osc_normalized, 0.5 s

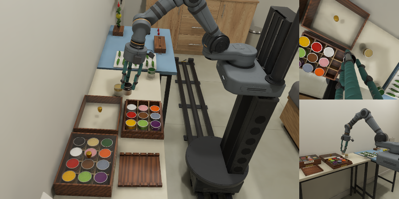R 627 165 122, 17 9 -98, 94 -33 13, 44. Base. Camera 560 1183 802, -4 -80 -60, -100 -1 7

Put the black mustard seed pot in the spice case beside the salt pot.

[-0.150, 0.178, -0.073, 0.006, 0.007, 0.124, 0.38, 0.000, 0.000, 0.000]
